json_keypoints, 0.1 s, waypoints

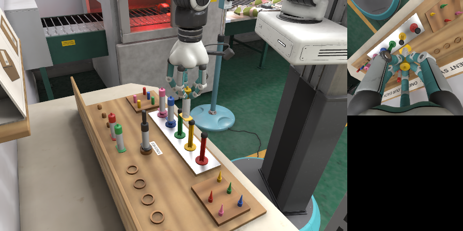R 465 253 236, 0 0 -100, 92 40 0, 17, tips 0 -16 145, 15 -5 145, 9 13 145, -10 13 145, -16 -5 145. Base. Camera 554 879 588, -7 -82 -56, -100 8 1
{"arm": {"points": [464.8, 252.4, 356.1, 448.4, 245.4, 236.0, 481.9, 259.9, 236.1], "thumb": [0.0, -16.1, 144.7], "index": [15.2, -4.5, 144.7], "middle": [9.2, 13.2, 144.8], "ring": [-9.8, 13.4, 144.6], "little": [-15.9, -4.9, 145.1]}, "base": [0.0, 0.0, 0.000]}

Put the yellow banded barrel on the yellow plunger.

{"arm": {"points": [465.4, 252.0, 356.7, 455.2, 247.5, 236.7, 475.9, 256.4, 236.7], "thumb": [0.0, 3.7, 131.2], "index": [-10.3, 3.6, 126.0], "middle": [-6.5, -8.8, 126.0], "ring": [6.3, -8.5, 125.6], "little": [12.0, 1.7, 125.1]}, "base": [0.1, -0.5, 0.000]}
